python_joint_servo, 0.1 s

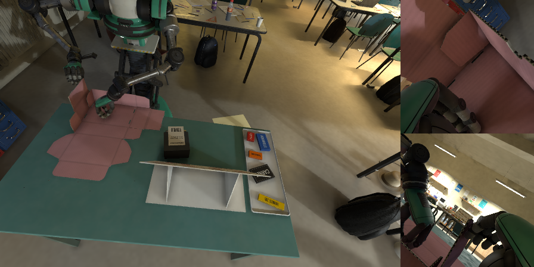R joints 49 79 -83 132 -60 -37 123, 463 -151 892, 67 33 -66, 60 29 75, 73, tips 15 3 124, 21 90 125, 4 91 125, -13 91 122, -27 89 109. L joints 65 23 -66 73 82 -59 -56, 564 -2 796, 17 0 -99, 0 100 0, 0, tips 11 -44 119, 23 -44 123, 3 -51 126, -12 -51 122, -28 -53 109. Torso joints 231. Base. Camera 1220 448 1557, -62 6 -78, -7 99 13
right.servo_j([0.858, 1.377, -1.447, 2.299, -1.052, -0.652, 2.149])
right.gripper.move(0.073)
right.move_thumb(0.015, 0.003, 0.124)
right.move_index(0.021, 0.090, 0.125)
right.move_middle(0.004, 0.091, 0.125)
right.move_ring(-0.013, 0.091, 0.122)
right.move_little(-0.027, 0.089, 0.109)
left.servo_j([1.137, 0.401, -1.151, 1.275, 1.435, -1.025, -0.980])
left.gripper.move(0.000)
left.move_thumb(0.011, -0.044, 0.119)
left.move_index(0.023, -0.044, 0.123)
left.move_middle(0.003, -0.051, 0.126)
left.move_ring(-0.012, -0.051, 0.122)
left.move_little(-0.028, -0.053, 0.109)
torso.move(0.231)
base.move(0.000, 0.000, 0.000)

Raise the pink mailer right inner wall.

right.servo_j([0.796, 1.467, -1.456, 2.279, -1.287, -0.688, 2.374])
right.gripper.move(0.070)
right.move_thumb(0.015, 0.006, 0.124)
right.move_index(0.022, 0.090, 0.125)
right.move_middle(0.004, 0.090, 0.125)
right.move_ring(-0.013, 0.089, 0.122)
right.move_little(-0.028, 0.091, 0.109)
left.servo_j([1.129, 0.398, -1.156, 1.262, 1.430, -1.017, -0.988])
left.move_thumb(0.010, -0.042, 0.120)
left.move_index(0.026, -0.054, 0.126)
left.move_middle(0.004, -0.050, 0.126)
left.move_ring(-0.012, -0.050, 0.122)
